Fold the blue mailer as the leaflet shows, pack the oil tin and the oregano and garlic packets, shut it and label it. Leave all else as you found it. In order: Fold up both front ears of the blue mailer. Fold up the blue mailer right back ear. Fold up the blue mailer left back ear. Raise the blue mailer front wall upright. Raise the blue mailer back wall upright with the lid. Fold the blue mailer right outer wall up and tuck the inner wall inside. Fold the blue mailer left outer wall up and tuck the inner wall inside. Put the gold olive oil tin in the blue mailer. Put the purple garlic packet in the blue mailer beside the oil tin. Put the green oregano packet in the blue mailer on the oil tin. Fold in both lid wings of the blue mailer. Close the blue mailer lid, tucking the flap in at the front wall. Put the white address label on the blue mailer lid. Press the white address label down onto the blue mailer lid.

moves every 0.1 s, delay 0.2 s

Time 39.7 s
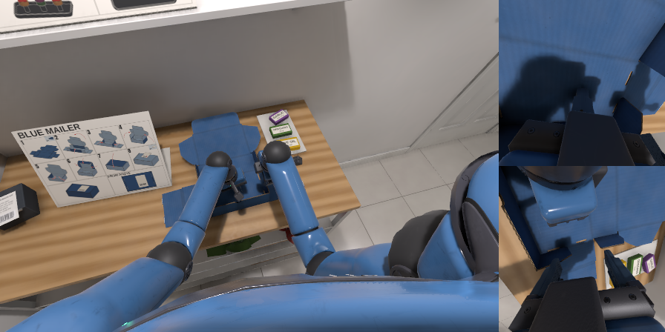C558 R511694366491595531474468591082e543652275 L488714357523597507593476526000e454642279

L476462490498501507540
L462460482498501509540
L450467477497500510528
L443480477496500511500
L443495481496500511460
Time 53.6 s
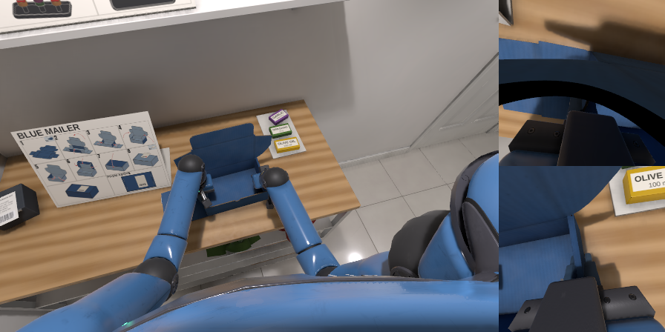C558 R509711369485586549596500528013e545653267 L455714349500600500596500528007e446646271

hold
hold
R502520501
hold
R504520502499502495500
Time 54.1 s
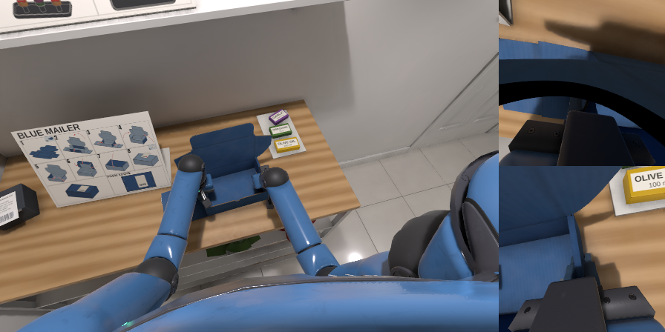C558 R509711369485586549596500528012e545653267 L455714349500600500596500528007e446646271

R506521503500503490510
R506520503501504490505
hold
hold
R503516503
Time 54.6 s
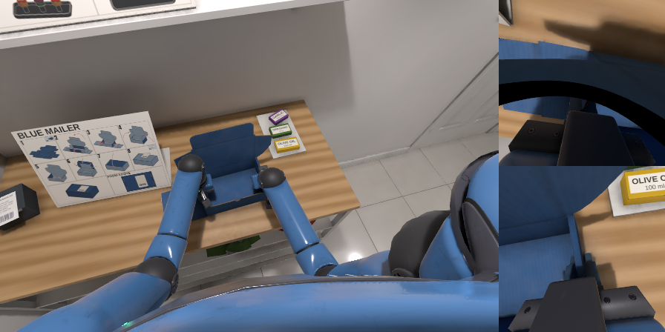C558 R509711369491586550596494528015e545653267 L454714349500600500596500528007e446646271

hold
hold
R502518503
R502522503 L498508501499500500515
L499506501
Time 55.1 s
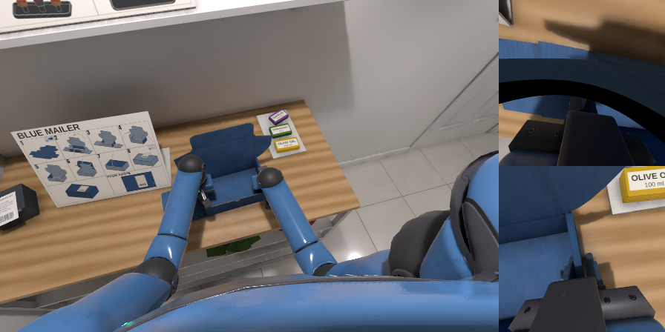C558 R510712369494587549596492527018e544653268 L455714349500600500596500528007e446646271

R502521503502502499490 L500503501
R500517503501500504500 L500502501
R497513502500499508500 L500500502
R498512502500499506500 L500488503
L500472503
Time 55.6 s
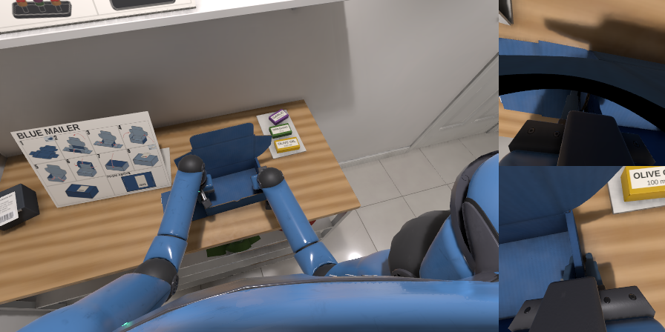C558 R510712368491588548596495527017e545653268 L455714348500600500596500528021e446646270

R501513503 L499459502
L497455501500500500510
L482471497
L465492492
L455509489
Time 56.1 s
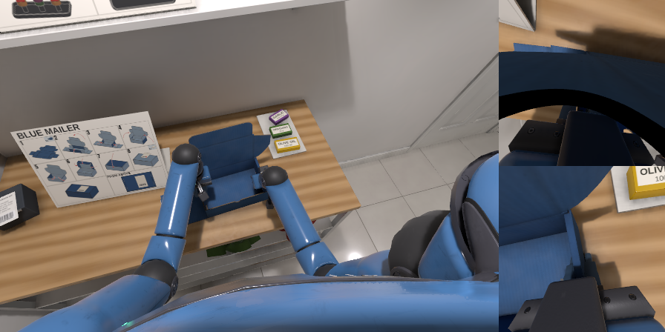C558 R509712368486588546596500529013e545653267 L454697348500600501596500528022e446647269

R501513503502501501500 L453518489
L453522489
L454523489
L455524488
L456523489
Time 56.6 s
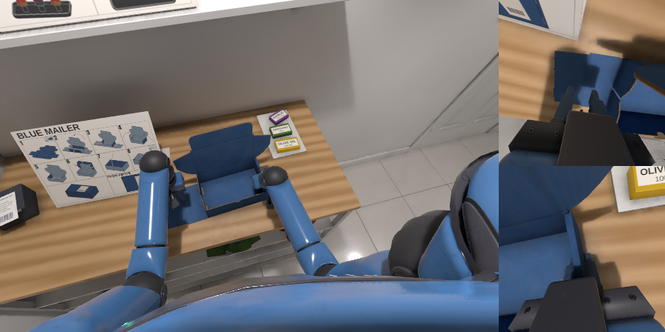C558 R509712368486588546596500529013e545653267 L432701341501600500596499528032e440649262

L463519492
L473514494
L486508498
L496503501
hold
